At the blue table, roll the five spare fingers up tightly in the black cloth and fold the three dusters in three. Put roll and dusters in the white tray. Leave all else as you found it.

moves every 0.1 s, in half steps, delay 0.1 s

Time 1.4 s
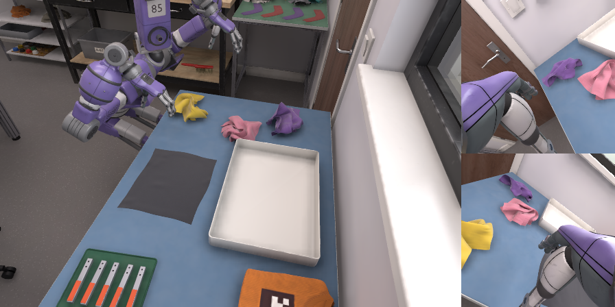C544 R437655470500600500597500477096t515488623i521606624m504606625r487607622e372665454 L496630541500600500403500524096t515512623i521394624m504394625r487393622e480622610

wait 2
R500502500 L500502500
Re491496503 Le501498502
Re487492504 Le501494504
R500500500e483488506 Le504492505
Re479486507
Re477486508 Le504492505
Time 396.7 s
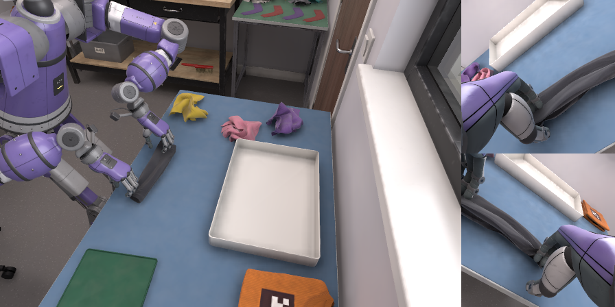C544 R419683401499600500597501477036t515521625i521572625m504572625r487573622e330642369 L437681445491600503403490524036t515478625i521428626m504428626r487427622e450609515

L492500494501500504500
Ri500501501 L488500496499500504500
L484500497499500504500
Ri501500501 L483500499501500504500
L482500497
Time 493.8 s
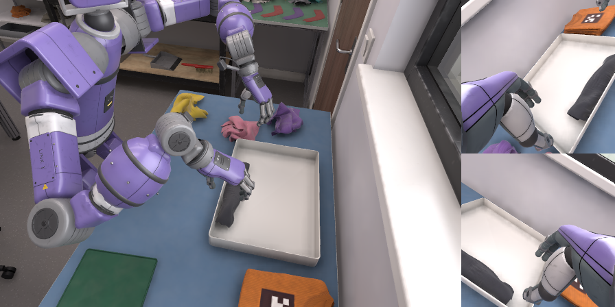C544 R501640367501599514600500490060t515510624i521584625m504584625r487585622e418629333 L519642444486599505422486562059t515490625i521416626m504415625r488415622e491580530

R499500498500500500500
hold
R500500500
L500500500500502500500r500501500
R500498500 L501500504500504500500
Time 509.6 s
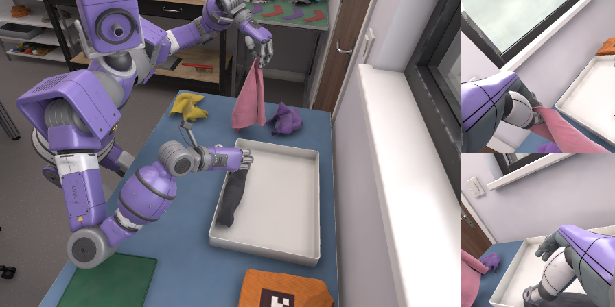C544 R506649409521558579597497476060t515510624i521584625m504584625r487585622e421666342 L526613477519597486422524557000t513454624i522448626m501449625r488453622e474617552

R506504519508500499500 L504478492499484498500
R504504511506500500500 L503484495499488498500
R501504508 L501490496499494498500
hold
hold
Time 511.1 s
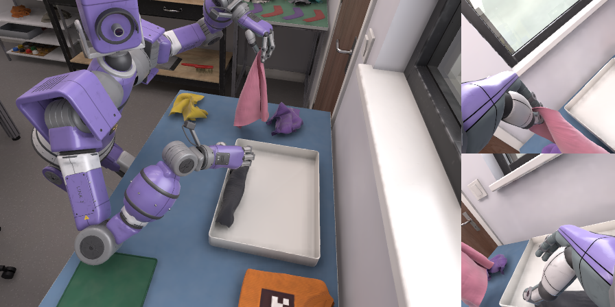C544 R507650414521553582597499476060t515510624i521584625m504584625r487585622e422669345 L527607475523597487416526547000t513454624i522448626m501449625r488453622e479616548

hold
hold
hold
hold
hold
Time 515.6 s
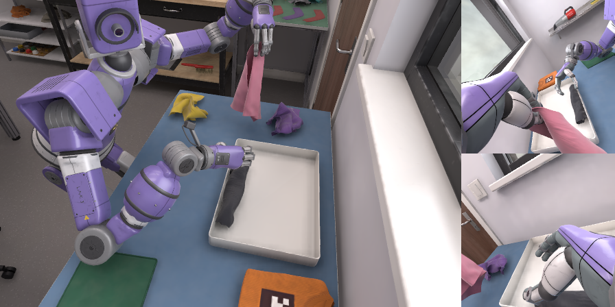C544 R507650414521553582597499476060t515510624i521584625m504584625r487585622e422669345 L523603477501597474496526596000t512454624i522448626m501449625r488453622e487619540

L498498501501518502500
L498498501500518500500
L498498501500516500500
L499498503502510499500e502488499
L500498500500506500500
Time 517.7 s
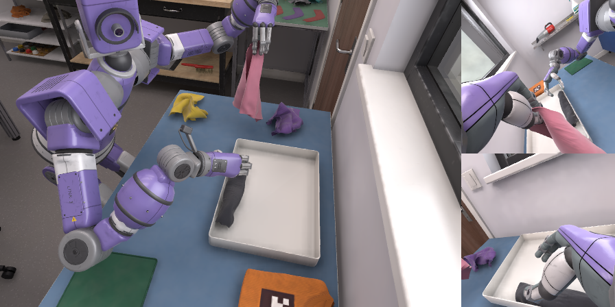C544 R503651402517565574598500478055t515512625i521582625m504582625r487582622e418661336 L522602477496597474514526595000t512454624i522449626m501449625r488453622e490617536

R474510420473494507500t500504500m500498500r500498500
R474510420473494507500t500499500i500499500m500498500
R472512423472494505500t500504500i500497500r500499500
R470512423474496504500t500499500i500499500
R470512422474496504500t500499500m500499500
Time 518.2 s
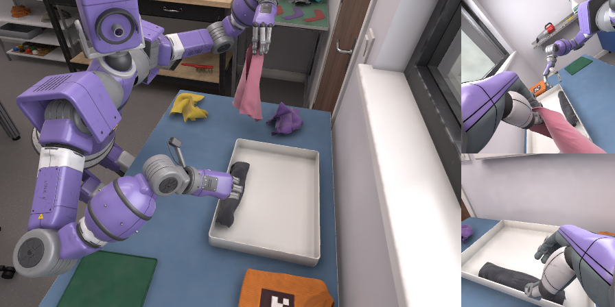C544 R496655380510582556599500484046t515517625i521577626m504578625r488579622e405646325 L522602477496596474514526595000t512454624i522449626m501449625r488453622e490617536

R468514422474494504500
R468514424474494504500
R467516427476494504500
R465516425476494504500
R463518426476496504500
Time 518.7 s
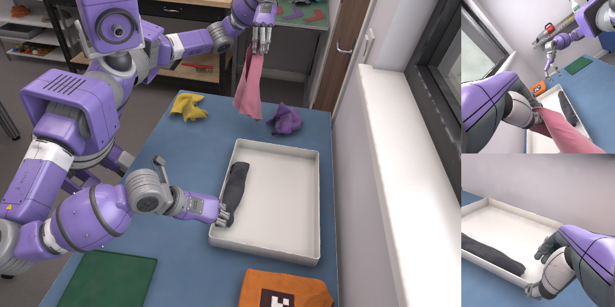C544 R487659359504593536599500489046t515516625i521577626m504577625r488578622e392636322 L522602478496596474514526595000t512454624i522449626m501449625r488453622e490617536

R462518428478496503500
R464518436480496503500
R468516443482496502500
R479512461487496500500
R486508477492498501500
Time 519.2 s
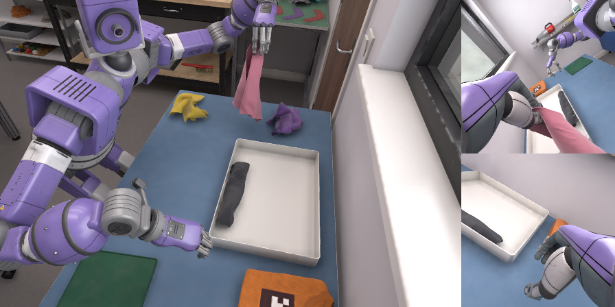C544 R477664340501598518600500493046t515516625i521577626m504577625r488578622e383643327 L522602477496596474514526595000t512454624i522449626m501449625r488453622e490617536

R492504490
hold
hold
hold
R502490499e504496501 L498490501e503494495
R502474499e504482501 L498474501e508486485
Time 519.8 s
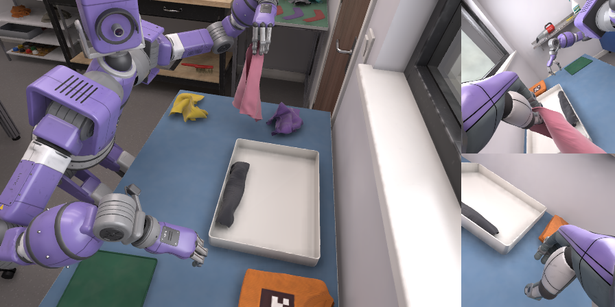C544 R475665337501599514600500494046t515516625i521577626m504577625r488578622e381644329 L522602477496597474514526595000t512454624i522449626m501449625r488453622e490617536

R502460499e502466499 L498460501e508474480
R500448500e501456497 L500448500e510462478
R500444500499500498500e501452497 L500444500501500497500e510456478
R500444500e501452496 L498444501e506454481
R500456500e499458498 L500456500e503460489
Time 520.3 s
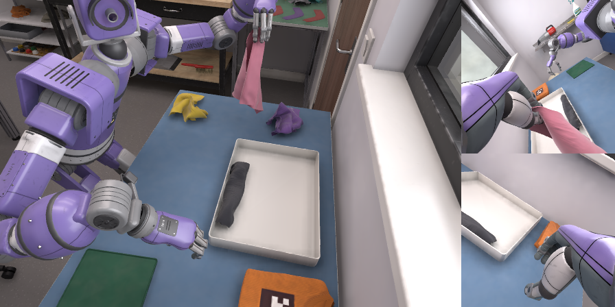C544 R476653337502599514600499493046t515516625i521577626m504577625r488578622e382636328 L522591478497597474514526595000t512454624i522449626m501449625r488453622e493609531

R500462500e500462500 L500462500e501464489
R500462500e500460500 L500460500e499462490
R500460500e500458500 L500460500e499460490
R498468501501500502500e498460501 L502470499501500502500e497468491
R500482500e497466503 L504482499e496478493
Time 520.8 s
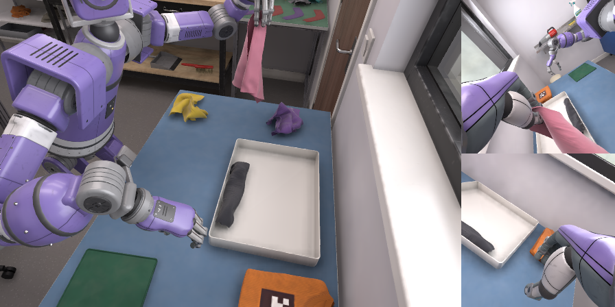C544 R476642337502599514600499494046t515516625i521577626m504577625r488578622e382624328 L522579478497597474515526596000t512454624i522449626m501449625r488453622e493599528

R500498500 L504498499e496494495
hold
hold
hold
hold
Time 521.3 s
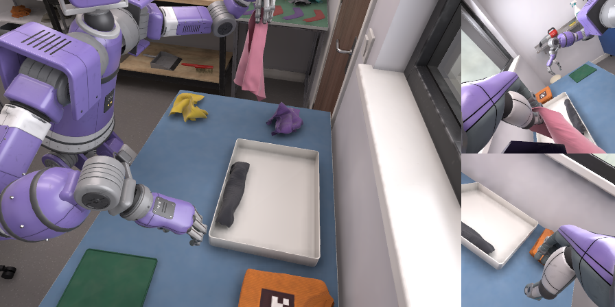C544 R475640337501599514600500494046t515516625i521577626m504577625r488578622e382620328 L523577478496597475514526596000t512454624i522449626m501449625r488453622e492596527

hold
hold
B496498500
B486493500
L496498499 B472486500
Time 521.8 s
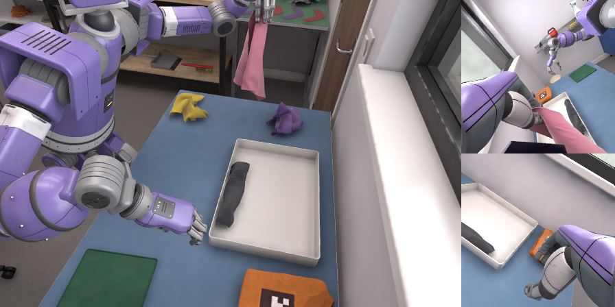C544 R475640337501599514600500494046t515516625i521577626m504577625r488578622e381620328 L522577478496597475514526596000t512454624i522449626m501449625r488453622e492596527

B459480501
B451476501
B448474501
B450475500
B455478500
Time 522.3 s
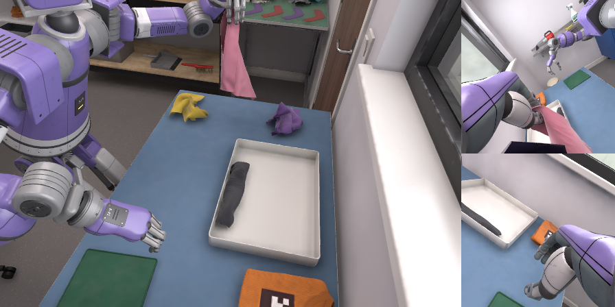C544 R452639332501599514600499494046t515516625i521577626m504577625r488578622e359620323 L498577472497597475514526596000t512454624i522449626m501449625r488453622e469596522

B464483500
B478489500
R507502502501500502500
hold
hold
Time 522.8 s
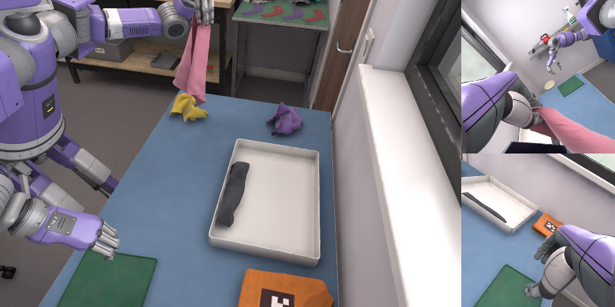C544 R434639327502599514600499494046t515516625i521577626m504577625r488578622e341620319 L480577468497597475514526596000t512454624i522449626m501449625r488453622e451596518

hold
hold
hold
hold
hold
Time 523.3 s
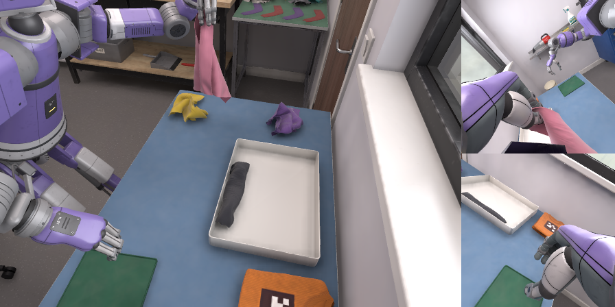C544 R435640328501599514600500494046t515516625i521577626m504577625r488578622e342620319 L482577468497597475514526596000t512454624i522449626m501449625r488453622e451596518

hold
hold
hold
hold
hold
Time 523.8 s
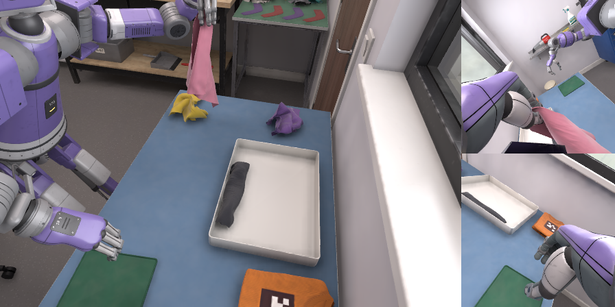C544 R435640328501599514600500494046t515516625i521577626m504577625r488578622e342620319 L482577468496597475514526596000t512454624i522449626m501449625r488453622e451596518

hold
hold
hold
hold
hold
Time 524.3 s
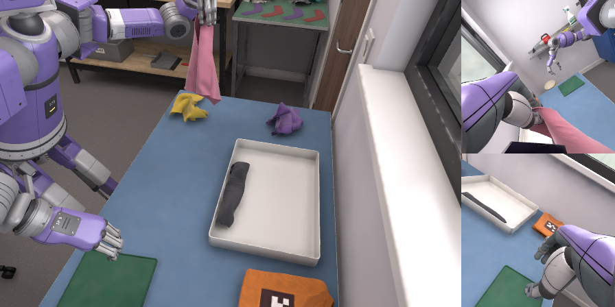C544 R435640328501599514600500494046t515516625i521577626m504577625r488578622e342620319 L482577468496597475514526596000t512454624i522449626m501449625r488453622e451596518

hold
hold
hold
hold
hold
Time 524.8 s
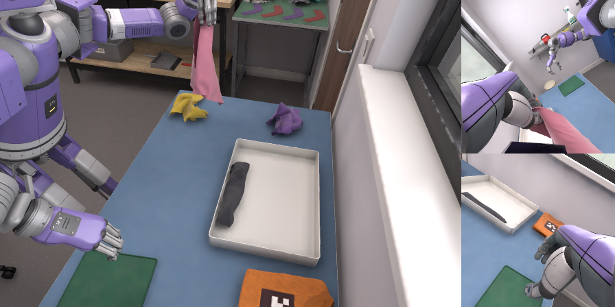C544 R435640328501599514600500494046t515516625i521577626m504577625r488578622e342620319 L482577469496597475514526596000t512454624i522449626m501449625r488453622e451596518

hold
hold
hold
hold
hold
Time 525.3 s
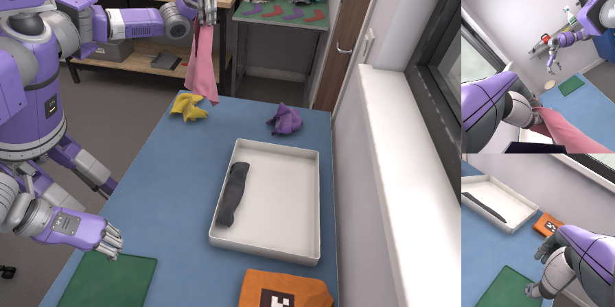C544 R435640328501599514600500494046t515516625i521577626m504577625r488578622e342620319 L482577469496597475514526596000t512454624i522449626m501449625r488453622e451596518

hold
hold
hold
hold
hold
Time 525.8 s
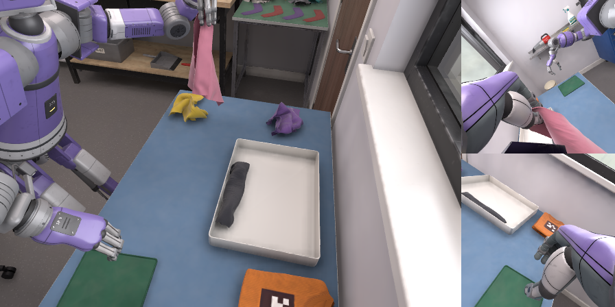C544 R435640328501599514600500494046t515516625i521577626m504577625r488578622e342620319 L482577469496597475514526596000t512454624i522449626m501449625r488453622e451596518

hold
hold
hold
hold
hold
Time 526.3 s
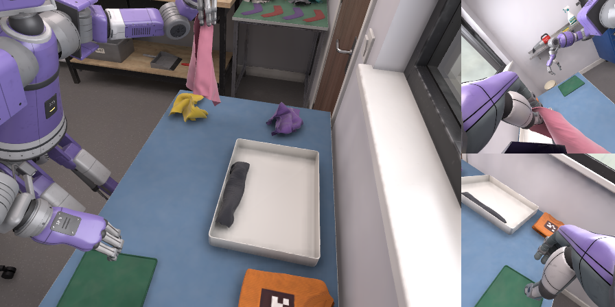C544 R435640328501599514600500494046t515516625i521577626m504577625r488578622e342620319 L482577469496597475514526596000t512454624i522449626m501449625r488453622e451596518

hold
L499504492498502501500
L500508481498504501500e499502503
L501514464496508501500e497500505
L500518449492512503500e499498503
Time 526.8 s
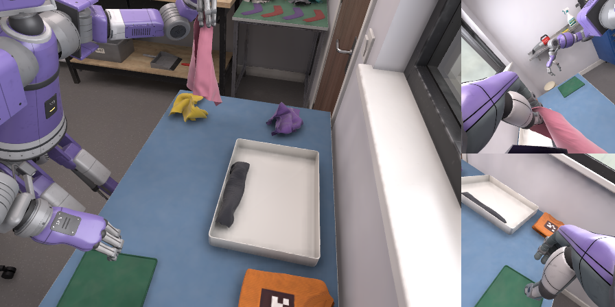C544 R435640328501599514600500494046t515516625i521577626m504577625r488578622e342620319 L482578467496596474515527595000t512454624i522449626m501449625r488453622e451597518

L499524435491516503500e503500495
L501528426491518503500e510510478
L499528422492518503500e517516461
L499526420492518503500e520518451
L497528421494518500500
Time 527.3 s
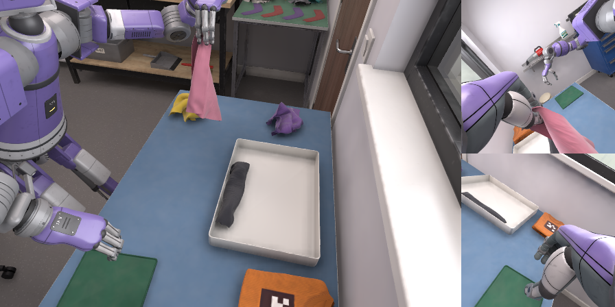C544 R435640328501599514600500494046t515516625i521577626m504577625r488578622e342620319 L481584449489594469528533590000t512454624i522449626m501449625r488453622e453598514

L494526424494518500500
L491524423496518501500
L491524421498518501500
L489524422497518499500
L487522424499518498500
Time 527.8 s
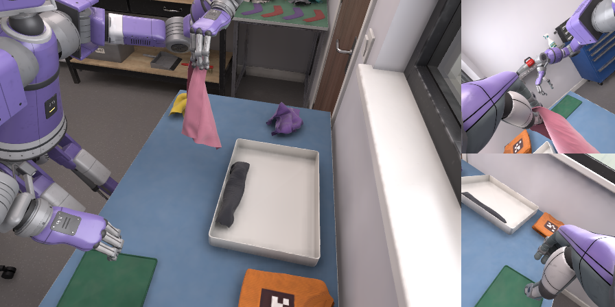C544 R435640328501599514600500494046t515516625i521577626m504577625r488578622e342620319 L479591428482593467542537583000t512454624i522449626m501449625r488453622e458602498

L487522422501518497500
L486520420501518497500
L484522419501518497500
L484520419501516497500e502484436
L486518425503516497500e501470447
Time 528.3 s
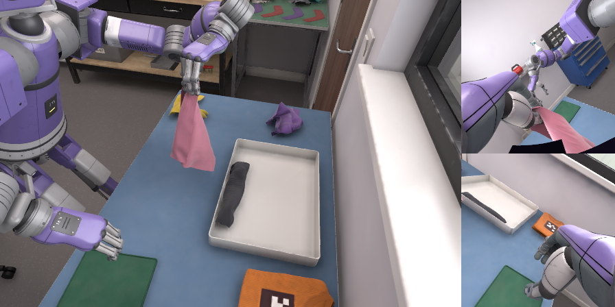C544 R435640328501599514600500494046t515516625i521577626m504577625r488578622e342620319 L475597407479593471556536575000t512454624i522449626m501449625r488453622e460601480

L484518427504516494500e502460449
L485516435504514494500e499464452
L487510443503512497500e494472449
L490510451503510497500
L491508459503510497500
